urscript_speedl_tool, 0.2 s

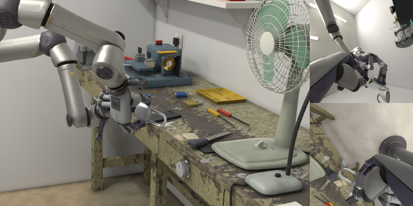R -18 462 1468, 54 30 79, -30 94 -15, 50, tips 17 18 137, 25 84 138, 6 84 138, -11 28 70. L -61 453 1500, 84 -14 -52, 48 64 60, 0, tips 16 -42 136, 23 -58 138, 5 -32 80, -11 -28 71. Camera 608, 1 28 96, 100 -3 0

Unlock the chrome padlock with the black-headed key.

speedl(in_tool([0.000, 0.000, 0.000, 0.00, 0.00, 0.00]), a=5) # right
rq_move(170) # right
set_thumb([0.000, 0.000, 0.000]) # right
set_index([0.000, 0.000, 0.000]) # right
set_middle([0.000, 0.000, 0.000]) # right
set_ring([0.000, 0.000, 0.000]) # right
speedl(in_tool([0.002, 0.003, 0.014, 0.00, 0.00, 0.00]), a=5) # left
rq_move(255) # left
set_thumb([0.006, -0.008, -0.003]) # left
set_index([0.001, 0.006, -0.007]) # left
set_middle([0.000, 0.000, 0.000]) # left
set_ring([0.000, 0.000, 0.000]) # left
